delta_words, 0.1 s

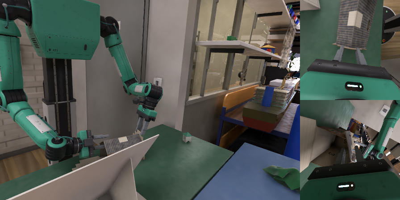R -179 390 719, 78 12 61, -28 -82 50, 31. L -25 359 787, -26 95 -17, -52 1 85, 39. Base. Camera 488, 2 24 97, 100 -7 0

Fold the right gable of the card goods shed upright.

R left 12 up 2 near 8 tipnear 7 cw 1 tipleft 2 open 1 L down 1 tipaway 0 close 8 B500500500
